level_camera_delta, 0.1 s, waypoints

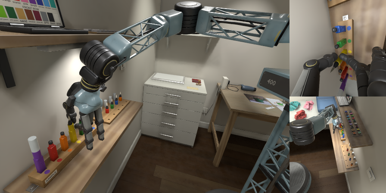R -240 332 469, -42 89 15, 79 44 -41, 3, tips 0 -12 173, 30 109 169, 0 15 177, -30 111 168. Base. Camera 443, 3 41 91, 100 -7 0

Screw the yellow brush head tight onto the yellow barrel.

R499500498502497499510t500493502i500515488m500502501r500514489 B500500500
